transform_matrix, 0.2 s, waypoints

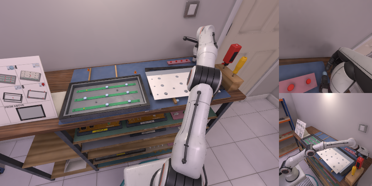R 787 -465 13, 3 -3 -100, 72 -69 5, 8, tips 24 46 155, 25 88 157, 9 62 105, -14 57 93, -30 55 85. Base. Head -11 46. Camera 21 139 538, 68 -14 -72, -20 -98 0
matrix: 0.689 0.724 0.034 0.787 0.725 -0.688 -0.031 -0.465 0.001 0.046 -0.999 0.013; gripper: 0.008; thumb: 0.024 0.046 0.155; index: 0.025 0.088 0.157; middle: 0.009 0.062 0.105; ring: -0.014 0.057 0.093; little: -0.030 0.055 0.085
base: 0.000 0.000 0.000
head: -0.200 0.801

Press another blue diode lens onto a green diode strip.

matrix: 0.689 0.724 0.035 0.787 0.724 -0.689 -0.031 -0.465 0.002 0.046 -0.999 0.013; gripper: 0.002; thumb: 0.024 0.051 0.155; index: 0.025 0.083 0.157; middle: 0.009 0.062 0.104; little: -0.030 0.055 0.084
